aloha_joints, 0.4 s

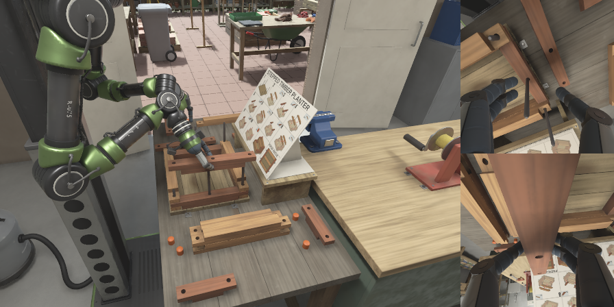R joints -33 -28 137 -47 -102 -61, 353 -174 1046, 49 6 -87, -3 100 5, 31, tips 0 -24 144, 12 24 146, -12 24 146. L joints -31 -28 131 -47 -93 -95, 322 185 995, 16 3 -99, 52 85 11, 60, tips 0 39 146, 12 -39 146, -12 -38 147. Torso joints 775. Base. Camera 230 -921 1626, 21 78 -59, 97 -25 1
[-0.546, -0.492, 2.287, -0.812, -1.629, -1.662, 0.48, 0.000, 0.039, 0.146, 0.012, -0.039, 0.146, -0.012, -0.038, 0.147, -0.569, -0.492, 2.393, -0.817, -1.789, -1.068, 0.25, 0.000, -0.024, 0.144, 0.012, 0.024, 0.146, -0.012, 0.024, 0.146, 0.775, 0.000, 0.000, 0.000]

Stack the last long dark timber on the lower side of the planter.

[-0.278, -0.689, 2.202, -0.753, -1.304, -1.167, 0.48, 0.000, 0.038, 0.146, 0.012, -0.038, 0.146, -0.012, -0.038, 0.147, -0.702, -0.498, 2.394, -0.825, -1.858, -0.965, 0.13, 0.000, 0.008, 0.130, 0.012, -0.004, 0.135, -0.012, -0.004, 0.135, 0.775, 0.000, 0.000, 0.000]
